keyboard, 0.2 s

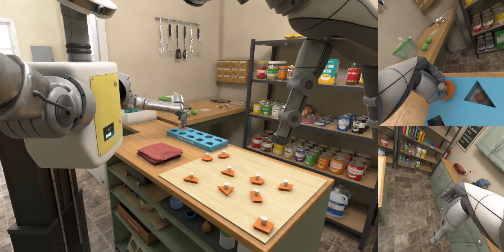R 165 79 243, 0 100 0, 100 0 -1, 104, tips 9 -10 133, 25 112 135, 7 113 135, -11 113 131. L -38 455 1557, 1 100 6, -18 6 -98, 12, tips 16 -34 134, 26 -61 136, 6 -62 135, -11 -46 60. Base. Camera 515, 0 28 96, 100 0 0

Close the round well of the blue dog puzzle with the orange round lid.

L> r5 z11 thumb -1 6 0 index 0 -9 -1 middle 0 -10 0 ring 0 0 2
